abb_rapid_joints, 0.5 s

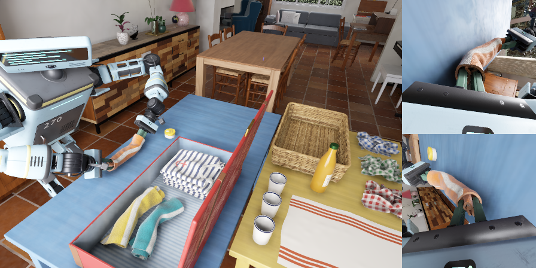R joints 142 47 -127 114 149 -26 173, 472 -85 33, -1 79 -62, 41 -56 -72, 19. L joints 141 52 -125 114 147 -30 173, 471 111 34, -1 -79 -61, -41 -55 73, 9. Torso joints 287. Base. Camera 1163 -676 740, -35 77 -54, 90 43 4
T_ROB_R: MoveAbsJ [142.3,46.9,-127.4,114.0,149.3,-26.2,173.2], vmax, fine, tool0;
T_ROB_R: g_MoveTo 19.4;
T_ROB_L: MoveAbsJ [140.7,52.1,-125.3,114.0,146.7,-30.3,172.9], vmax, fine, tool0;
T_ROB_L: g_MoveTo 9.2;
Set_torso [287.1];
Set_base [0.0,0.0,0.0];

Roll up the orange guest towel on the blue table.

T_ROB_R: MoveAbsJ [142.9,47.7,-127.5,114.2,149.5,-27.4,173.4], vmax, fine, tool0;
T_ROB_R: g_MoveTo 15.8;
T_ROB_L: MoveAbsJ [141.2,51.9,-125.8,114.2,146.4,-30.1,173.5], vmax, fine, tool0;
T_ROB_L: g_MoveTo 5.3;
Set_base [0.0,-0.1,0.0];
